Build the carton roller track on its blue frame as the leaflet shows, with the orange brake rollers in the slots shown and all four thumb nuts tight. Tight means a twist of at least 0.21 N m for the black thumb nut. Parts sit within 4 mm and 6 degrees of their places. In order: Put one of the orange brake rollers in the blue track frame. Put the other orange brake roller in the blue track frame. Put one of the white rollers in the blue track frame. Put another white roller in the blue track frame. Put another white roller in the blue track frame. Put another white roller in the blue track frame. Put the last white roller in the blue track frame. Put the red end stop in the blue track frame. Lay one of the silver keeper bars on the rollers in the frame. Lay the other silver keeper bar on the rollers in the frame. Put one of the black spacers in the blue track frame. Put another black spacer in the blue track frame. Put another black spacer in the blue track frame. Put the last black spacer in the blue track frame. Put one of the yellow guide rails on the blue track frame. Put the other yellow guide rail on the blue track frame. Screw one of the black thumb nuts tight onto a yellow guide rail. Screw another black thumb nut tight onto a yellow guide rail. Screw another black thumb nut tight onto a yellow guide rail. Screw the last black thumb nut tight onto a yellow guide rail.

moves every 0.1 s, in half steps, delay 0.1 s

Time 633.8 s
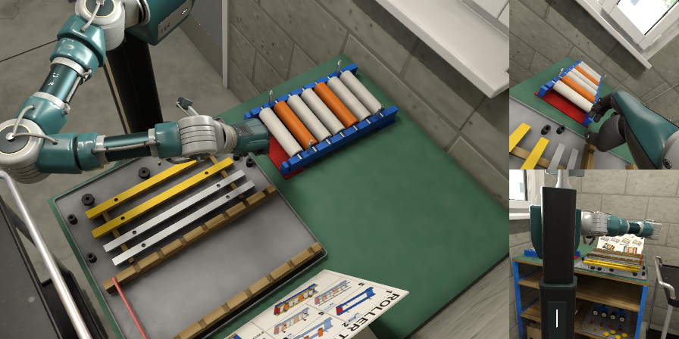C559 R505718394516598512583480553015t516533623i523564625m506563624r490540565l479539559e397678369

R442500414496500506500t499495502i500501501m500503501r500500501l500500501
R442500412496500506500
R442498412496498506500
R440498411496498506500
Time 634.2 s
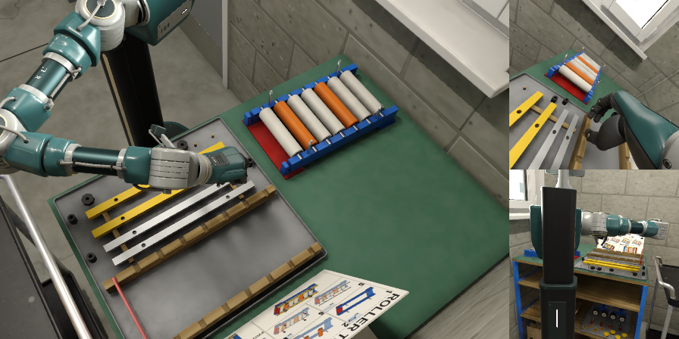C559 R492718375512599510583485554021t515529625i523565626m506565625r490540566l478539560e388675373

R440498411496500506500
R440500411496500506500
R442500414496500506500
R442498414496498506500
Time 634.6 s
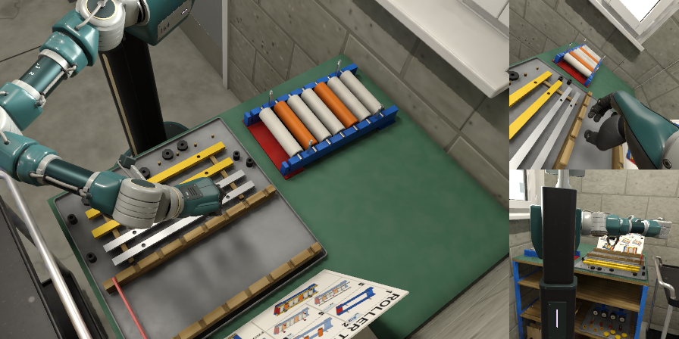C559 R477719353508599507583490554022t515529625i523565626m506565625r490540566l478539560e384674374

R442498412496498506500
R442500412496500506500
R442500412496500506500e519500489
R442500414496498506500e525500488
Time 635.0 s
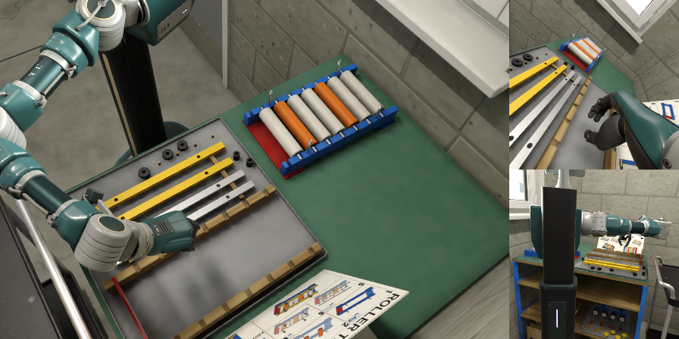C559 R466719336505600505583493555022t515529625i523565626m506565625r490540566l478539560e386674373

R442498414496498506500e537504483
R442502412495500508500e547506481
R444508414495500508500
R448516420496498506500
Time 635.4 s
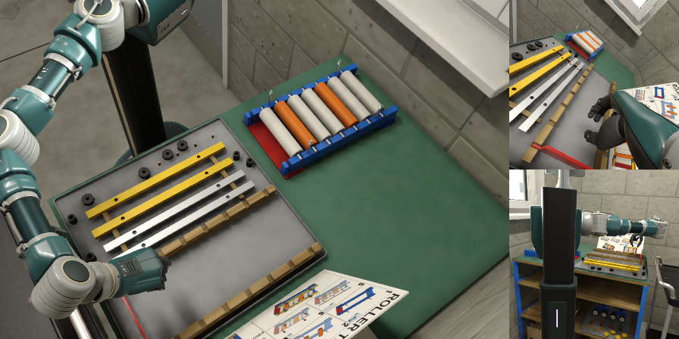C559 R451720314500600503583498556022t515529625i523565626m506565625r490540566l478539560e395675370

R464530447
R482536475498500504500
R492526493
hold
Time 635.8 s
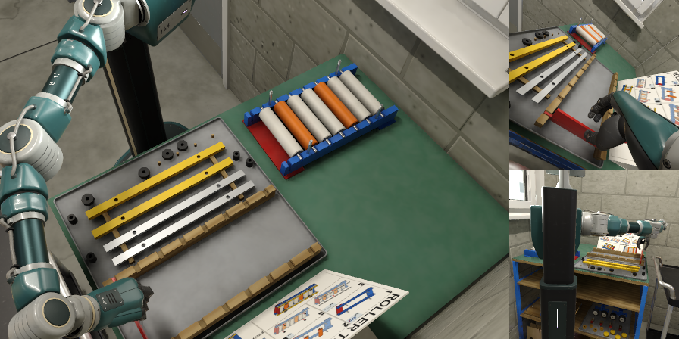C559 R447726308499600502583500556022t515529625i523565626m506565625r490540566l478539560e404677368

hold
R500498504498500500500
R500500504
R502510504498500500500
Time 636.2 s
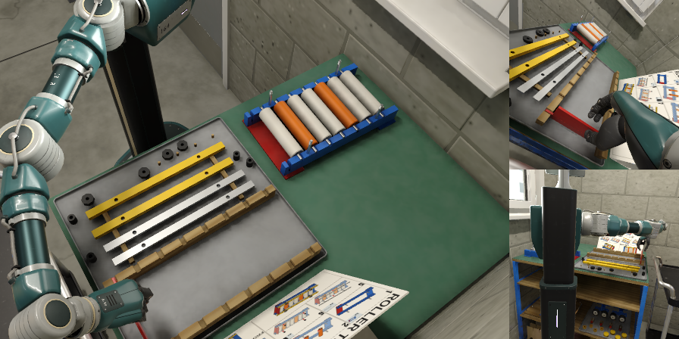C559 R447726308499600501583500556022t515529625i523565626m506565625r490540566l478539560e403677368

R504522504
R502528504498500500500
R500528504t500505500i500495500m500497500
R500516504t500507500i500493500m500495500
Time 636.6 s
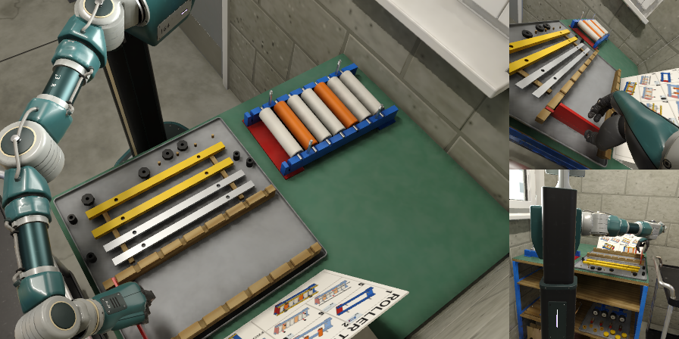C559 R448732308499600500583501556021t515529625i523565626m506565625r490540566l478539560e403679368

R500506504i500493500m500495500
R502500504498502500500t500506499i500493499m500495500
Rt500505499i500493499m500495500
Rt500505500i500494500m500495500
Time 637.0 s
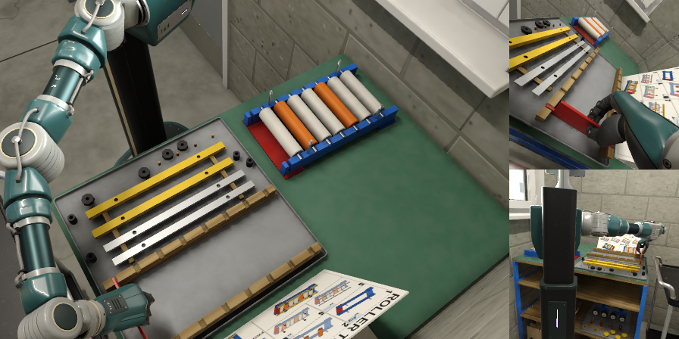C559 R448733308499600500583501556005t515537624i524556625m506559625r490540566l478539560e403679368

Rt500499500m500495500
Ri500500499m500495500
Rt500502499i500497499m500499500
Rt501512497i499494498m500497498r500500499l501500499
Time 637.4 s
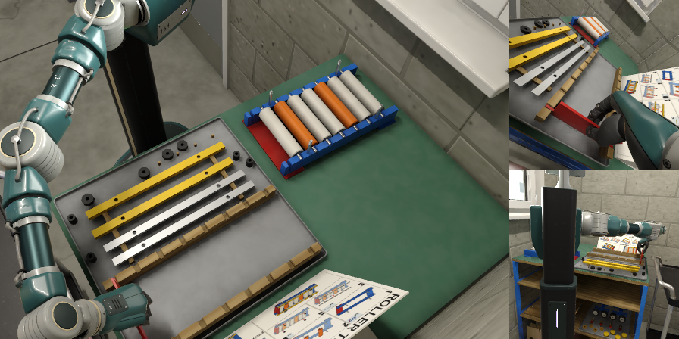C559 R448733308499600500583501556003t515536624i524554626m507554626r490540566l478539560e403679368

Rt502520493i498491497m499495496r500500497l501500497
Rt503524491i497488496m499491495
Ri497488495m499491495r500500497
R498498506t503521491r500500497l501500498
Rl501501498
